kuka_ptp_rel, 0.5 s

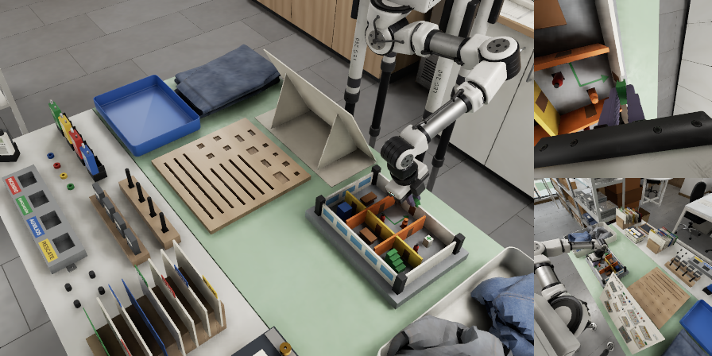R joints -84 105 110 108 -95 -91 82, 554 313 101, -36 21 -91, -90 17 40, 12. Torso joints 676. Base. Camera 1533 595 1138, -54 -44 -71, -64 77 0

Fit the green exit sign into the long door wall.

PTP_REL {A1 -2.18, A2 0.00, A3 -0.42, A4 1.72, A5 0.79, A6 1.70, A7 0.08}
GRIP(0.3)
